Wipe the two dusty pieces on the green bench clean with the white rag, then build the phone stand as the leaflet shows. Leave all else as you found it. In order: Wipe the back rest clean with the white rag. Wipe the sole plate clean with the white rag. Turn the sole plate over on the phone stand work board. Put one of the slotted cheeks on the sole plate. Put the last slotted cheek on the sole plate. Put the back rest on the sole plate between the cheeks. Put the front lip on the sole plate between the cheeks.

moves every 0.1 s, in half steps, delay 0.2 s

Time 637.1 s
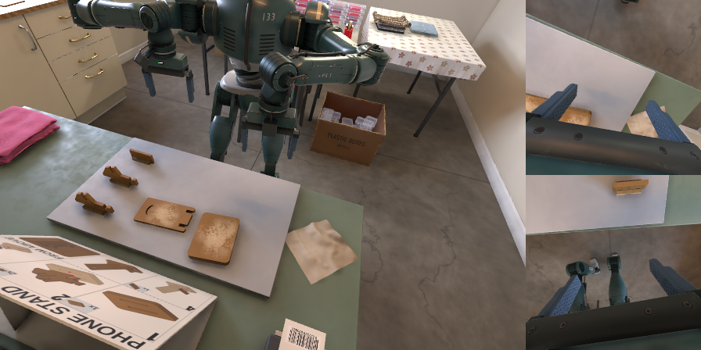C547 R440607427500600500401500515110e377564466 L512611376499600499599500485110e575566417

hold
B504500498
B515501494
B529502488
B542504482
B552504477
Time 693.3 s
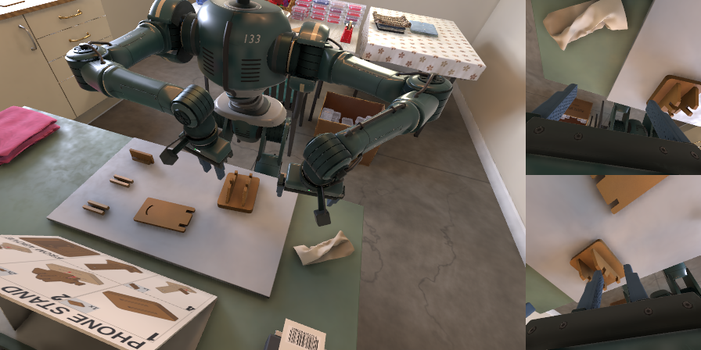C547 R478620362515597519422500562034e407573395 L535619346506594534402500518110e592563373

R458498477514552479500
R459498475513552477500
R457498473511552475500
R457504473509552475500
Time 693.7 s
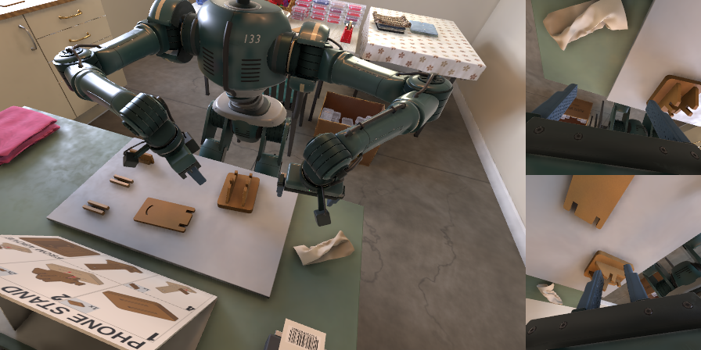C547 R469620357536591520451500587034e395578401 L535619346506594534402500518110e592563373

R457510471507552477500
R457518471503552474500
R457526471501552474500
R459530471500546478500
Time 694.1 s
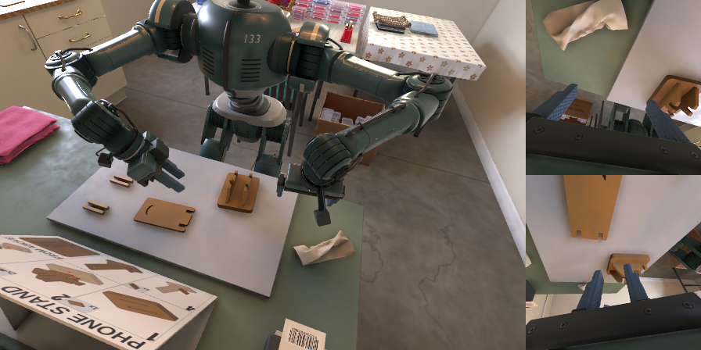C547 R459621351558581507488500599034e383584411 L535619346506594534402500518110e592563373

R466528476498538482500
R481516486497522490500
hold
R500500498
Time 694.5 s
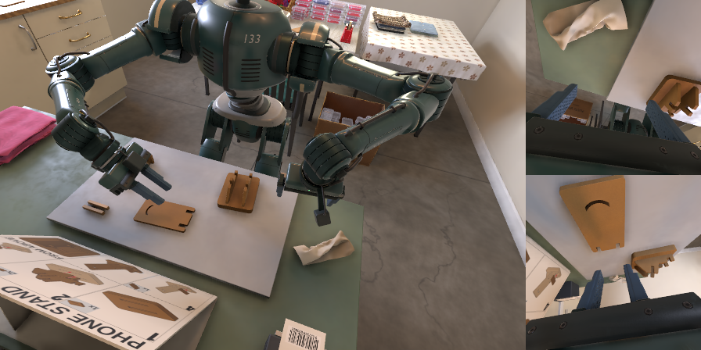C547 R451627346569571486520500598034e377591420 L535619346506594534402500518110e592563373

R500502500
hold
hold
R504510500500500500540
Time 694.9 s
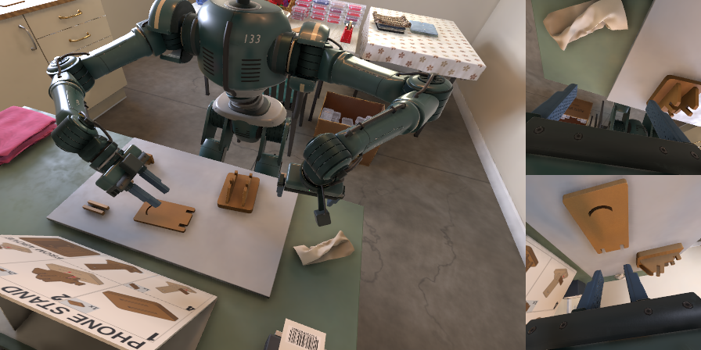C547 R451627346569571485521500598034e377591420 L535619346506594534402500518110e592563373

R508520499500500500540
R510530499500500500540
R510532499500502500540
R510534499500502498538
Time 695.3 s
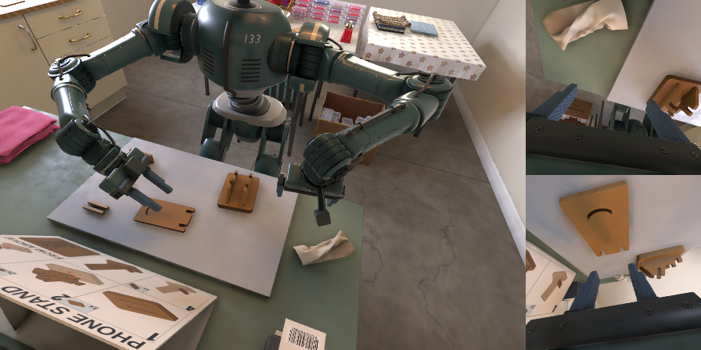C547 R453631345569571485521500598056e378593419 L535619346506594534402500518110e592563373

R510532499
R510530499
R508530499
R506528499
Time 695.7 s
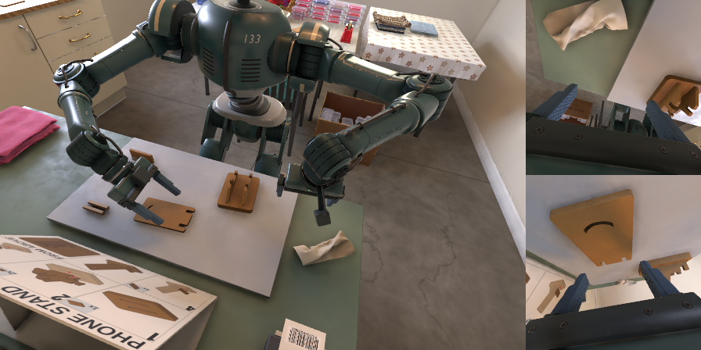C547 R455638345569570485521500598092e379596419 L535619346506594534402500518110e592563373

R506526499
R506524499
R504522498
hold
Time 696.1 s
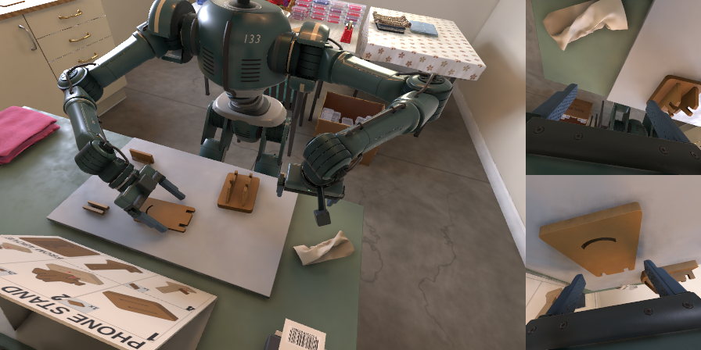C547 R456644345569570485521500598094e381599419 L535619346506594534402500518110e592563373

R502504500
hold
hold
R498504500500500502460
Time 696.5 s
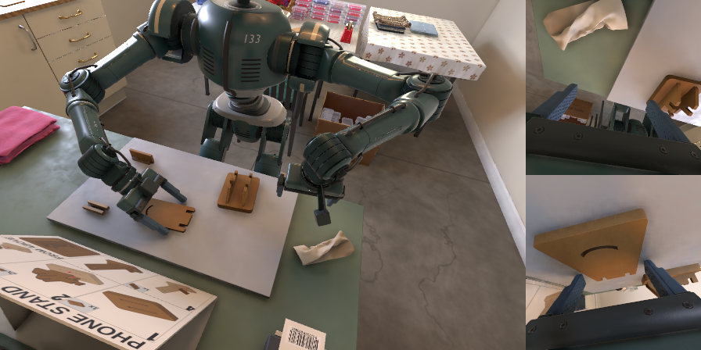C547 R457645345570570485522500598094e381599419 L535619346506594534402500518110e592563373

R498504500500500502460
R500504502500500500460
R498504500500500500460
R498504500500500502460
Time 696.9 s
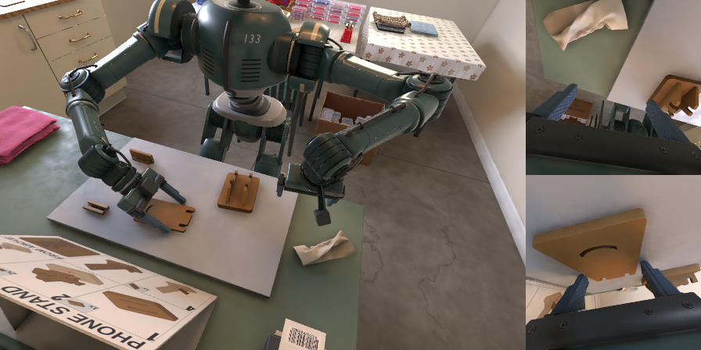C547 R457645345570570485522499598075e381599419 L535619346506594534402500518110e592563373

R498504500500500502490
R500504500500500502490
R500504500500500502490
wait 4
R502472502500498504500
R508436505501492508500e496456483
R517404510502480516500
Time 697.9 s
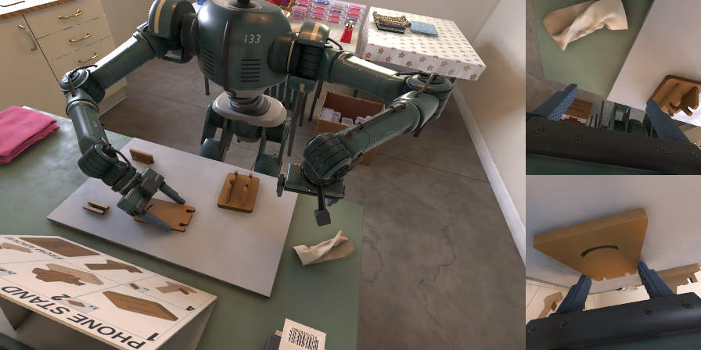C547 R457645345569571485521499598074e381599419 L535619346506594534402500518110e592563373

R528396519503468525500
R532396522501460530500
R534406522500456532500
R536428522498454534500
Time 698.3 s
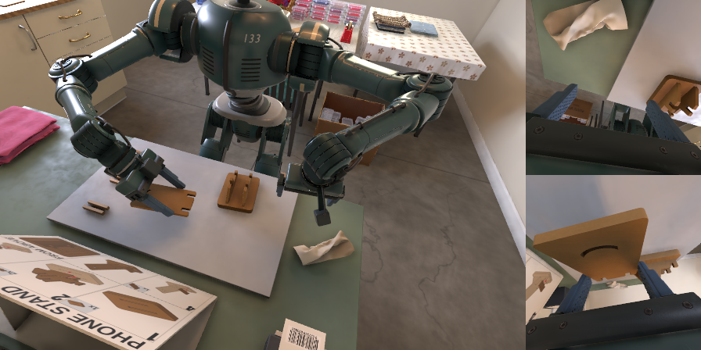C547 R461625348560580497504500600074e385583409 L535619346506594534402500518110e592562373

R536452520494454534500
R534476518490454533500
R532494518488454533500
R534502516484454530500
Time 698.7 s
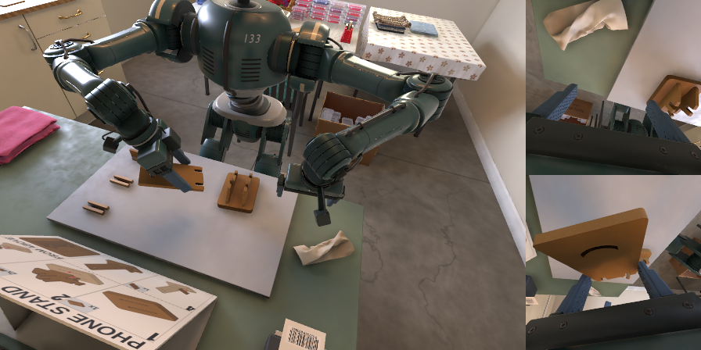C547 R468611352537592511471500596074e398570399 L535619346506594534402500518110e592562373

R535502514482456530500
R535500514479456528500
R535500512477454526500
R535502510475454523500
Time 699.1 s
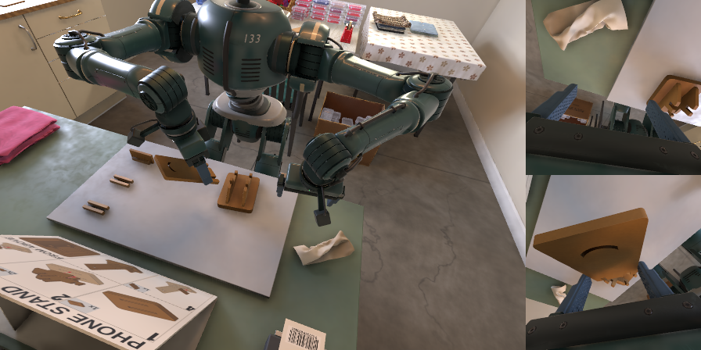C547 R476611356511599508440500580074e410564395 L535619346506594534402500518110e592562373

R537504508473456523500
R539508508471456521500
R541512509470454517500
R542518507470454513500
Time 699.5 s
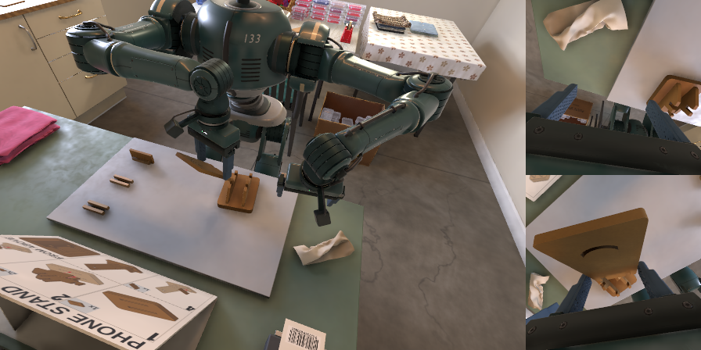C547 R483611358493599490417500555074e419559393 L535619346506594534402500518110e592562373

R542522507471456511500
R535532510475466507500
R526540515481476504500
R513528510490486501500
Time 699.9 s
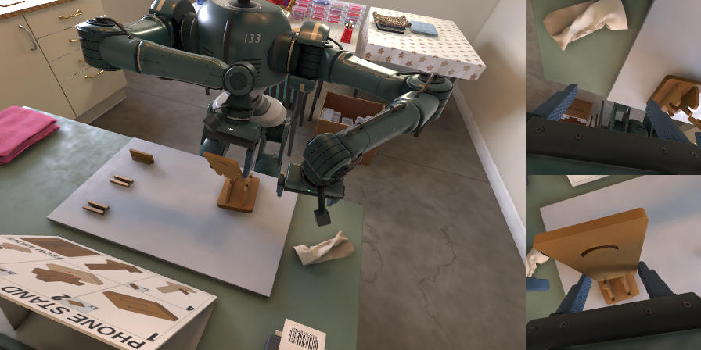C547 R492615359491593465403500525074e424558392 L535619346506594534402500518110e592562373

hold
R500500500500500500500
hold
hold
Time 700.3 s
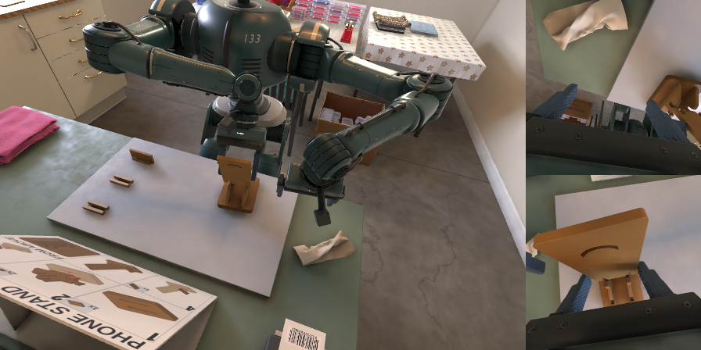C547 R495620361493591459401500517074e424559392 L535619346506594534402500518110e592562373

R500500500500502500500
R502502502500504500500
R502506502
R502510502
R502510504
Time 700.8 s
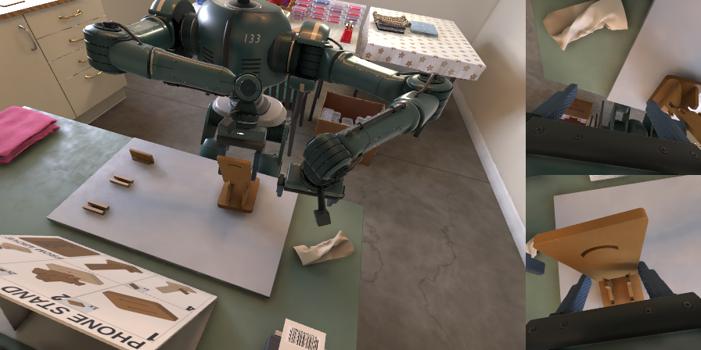C547 R495620361493591459402500518074e425559392 L535619346506594534402500518110e592562373

R502510504
R500510504
R500512504
R500512504
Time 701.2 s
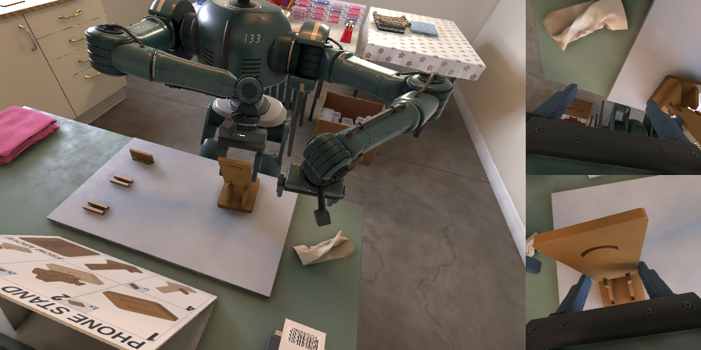C547 R495623362493591459402500518074e425560392 L535619346506594534402500518110e592562373

R502510504
R502510504
R500510504
R500510502
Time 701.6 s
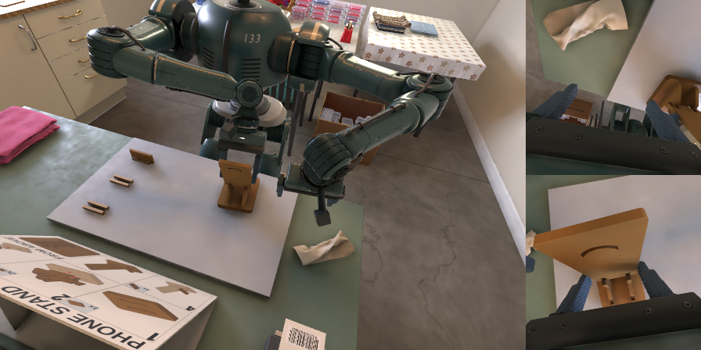C547 R496625363493591459402500518074e425561391 L535619346506594534402500518110e592562373

R500510502
R502510504
R502510504
R502510502
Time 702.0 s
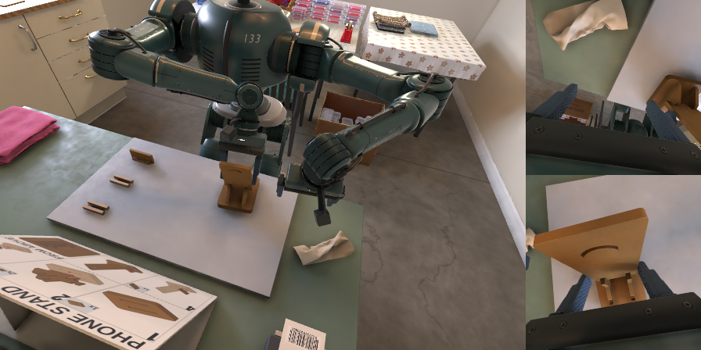C547 R496627364493591459402500518074e426562391 L535619346506594534402500518110e592562373

R500510504
R500510504
R500510502
R502510502
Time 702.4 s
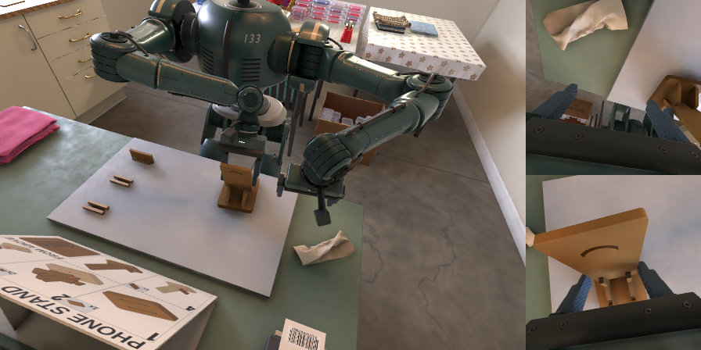C547 R496629364493591459402500518074e426563391 L535619346506594534402500518110e592562373

R502510504
R502512504
R500514504
R500500500502500500500
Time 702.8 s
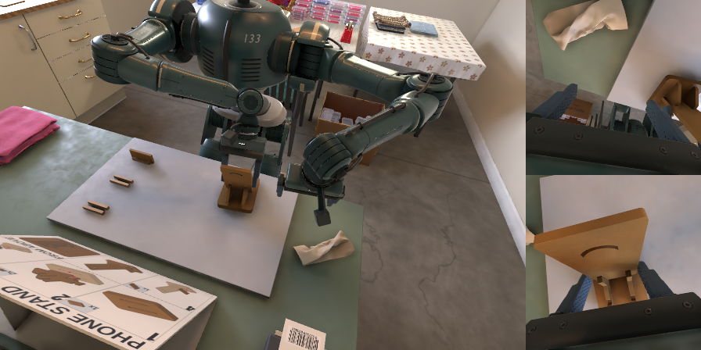C547 R496631365493591458402500518074e426564391 L535618346506594534402500518110e592562373

hold
hold
hold
hold
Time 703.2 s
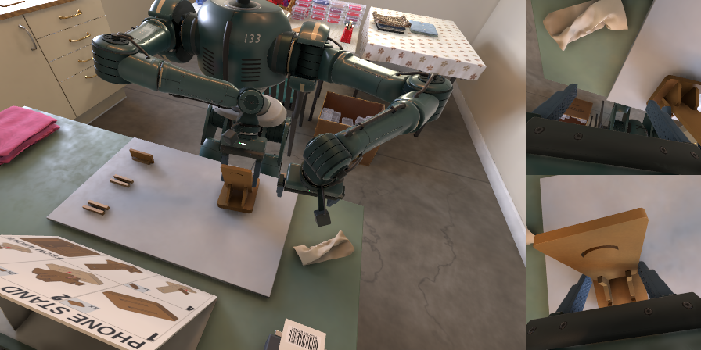C547 R496631365492591459402500519074e426564391 L535619346506594534402500518110e592563373

hold
R500500502502500500520
R500498502
hold
R500492502
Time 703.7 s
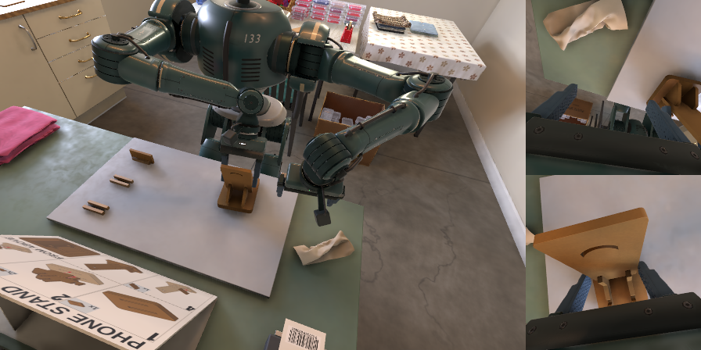C547 R496631365492591459402500518083e426564391 L535619346506594534402500518110e592562373

R501474508
R504452517
R505436523
R501432526
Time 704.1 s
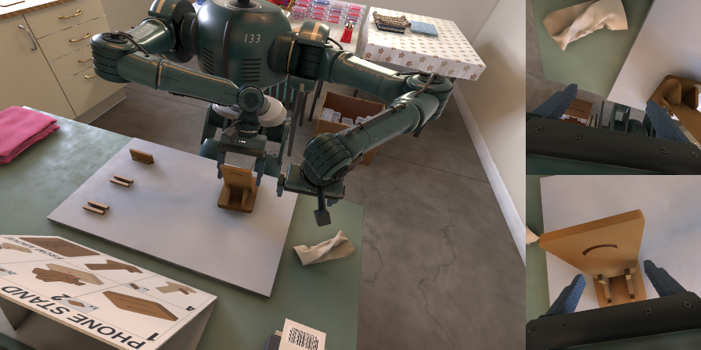C547 R496627366492591459402500519094e426561391 L535619346506594534402500518110e592562373

R481440530502512500500
R456456533506526499500
R432484533510540497500
R414510531513550495500
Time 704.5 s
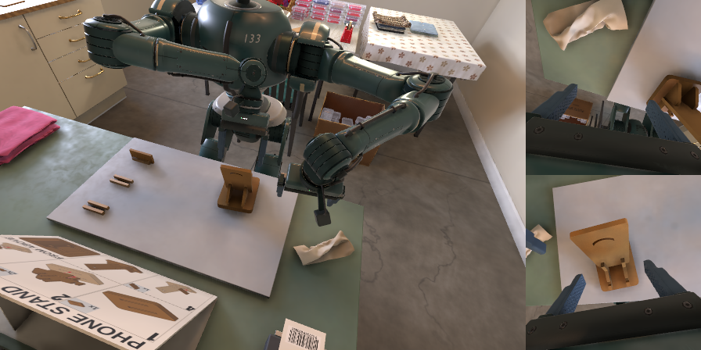C547 R494614372490591461403500524094e423554393 L535619346506594534402500518110e592562373

R408522528513556493500
R408524528513556493500
R408524530513554491500
R410524530511554491500
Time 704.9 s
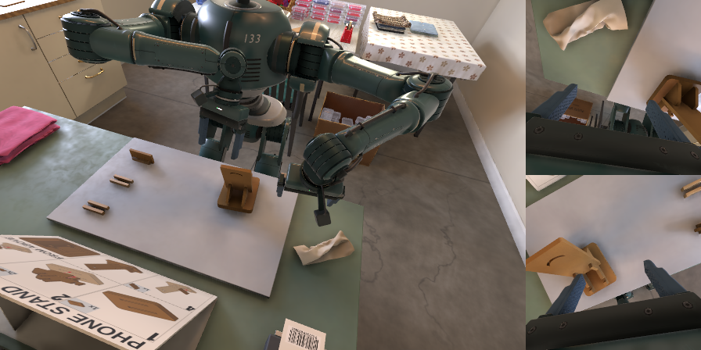C547 R476615379483595474419501558094e408557396 L535619346506594534402500518110e592562373

R410522528509554491500
R412522528509554489500
R412522528508554487500
R414522527506554487500
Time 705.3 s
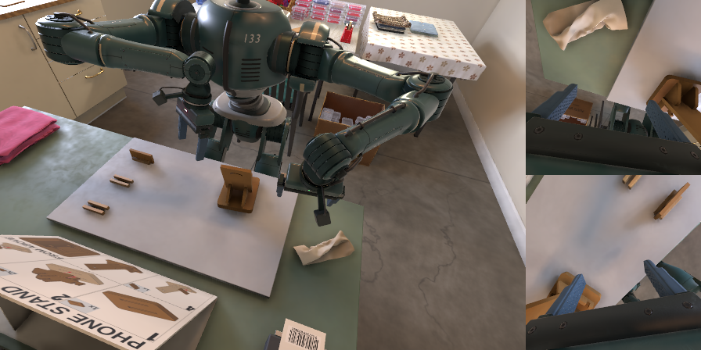C547 R456620385482598489448500585094e389562406 L535619346506594534402500518110e592562373

R414522527503554488500
R415522525503556488500
R415522525502554486500
R417522523500552486500
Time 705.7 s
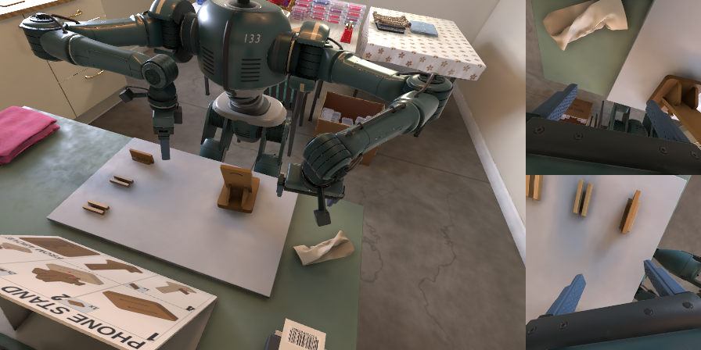C547 R438625391490599498486500599094e372567423 L535619346506594534402500518110e592562373

R425518520499548488500
R440514515499538492500
R465508508498522496500
hold
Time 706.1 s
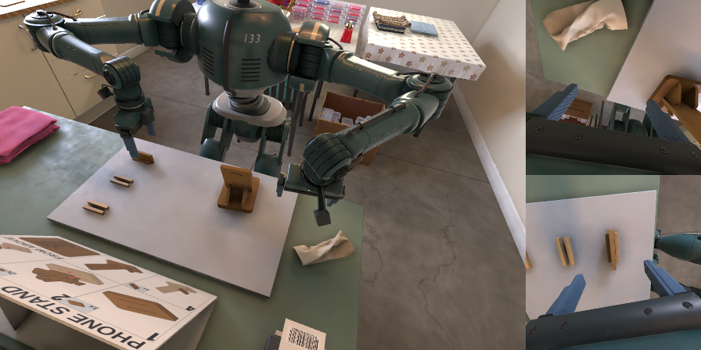C547 R421629395500600501524500597094e361571444 L535619346506594534402500518110e592562373

R500500500
hold
R500504500500500500460
R500526502500500500460
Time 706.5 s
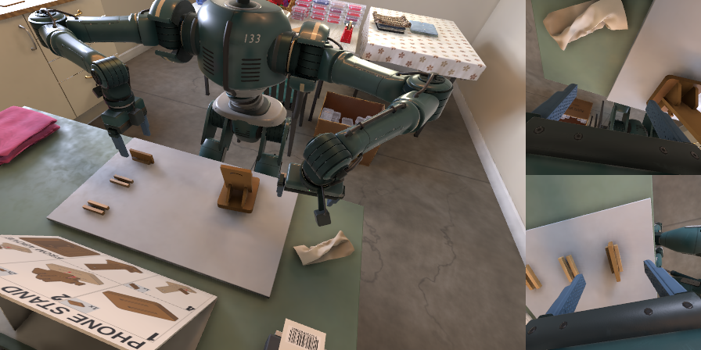C547 R418630396501600500530500595094e360571446 L535619346506594534402500517110e592562373

R502552504500500500460
R502562502500502502460
R500556500500502502460e503514492
R500532500500500500500
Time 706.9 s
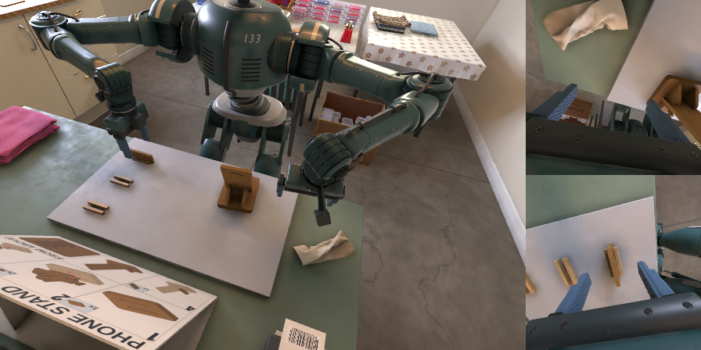C547 R418637397500600500530500595066e361575445 L535619346506594534402500518110e592562373

hold
R500500500
hold
hold
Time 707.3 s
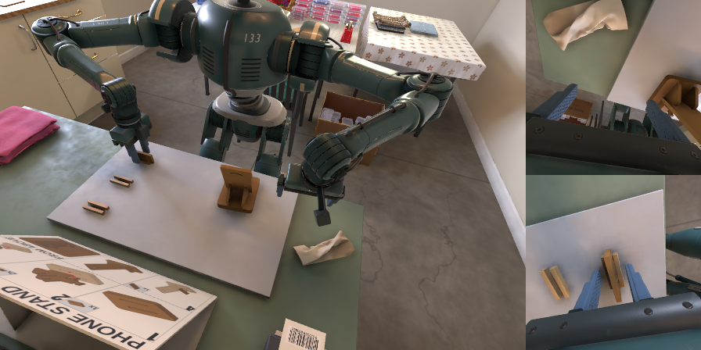C547 R418643397500600500530500595031e361576445 L535619346506594534402500518110e592562373

hold
hold
R500500498
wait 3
R500500500500500500470
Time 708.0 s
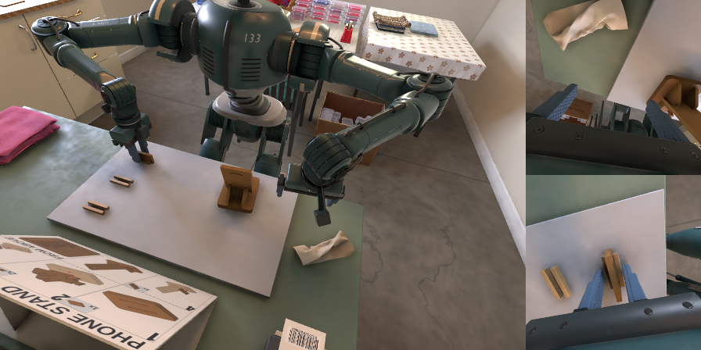C547 R418643396500600500530500595030e361576445 L535619346506594534402500518110e592562373

hold
hold
hold
hold
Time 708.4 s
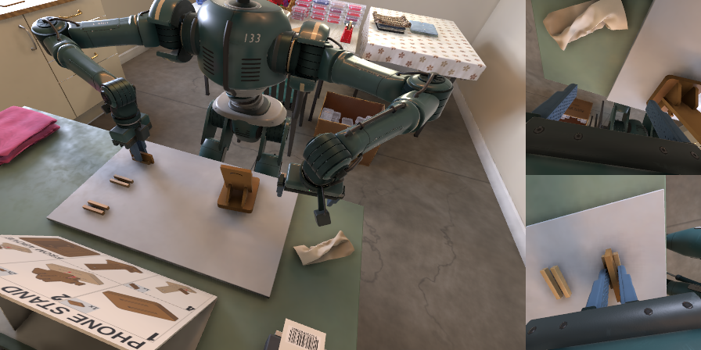C547 R418643396500600500530500595008e361576445 L535619346506594534402500518110e592562373

hold
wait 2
R510474497
R527452493500498500500
R562456485500496500500
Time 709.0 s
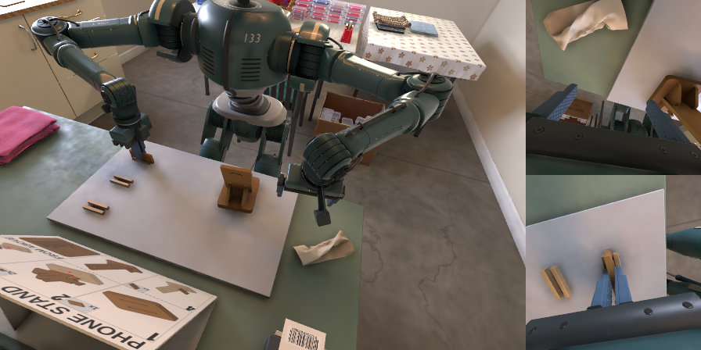C547 R419641396500600500530500595007e361575444 L535619346506594534402500518110e592562373

R593474478500496500500
R608484474502496500500
R612484472500494500500e568494393
R612484472500494500500e580490398
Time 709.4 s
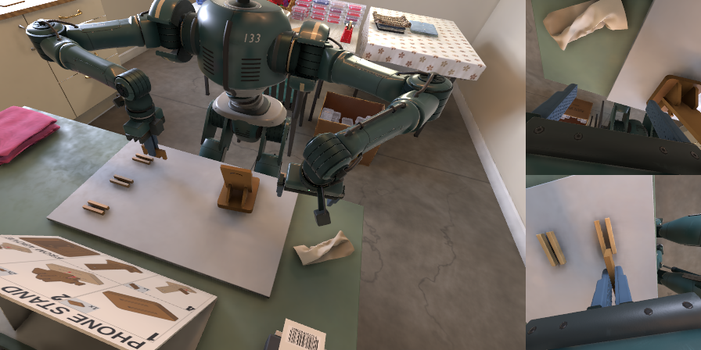C547 R436634392500600500528500596007e369574426 L535619346506594534402500518110e592562373

R612486472500496500500e583490409
R610486472500496498500
R610484472498494498500
R612484472498494498500
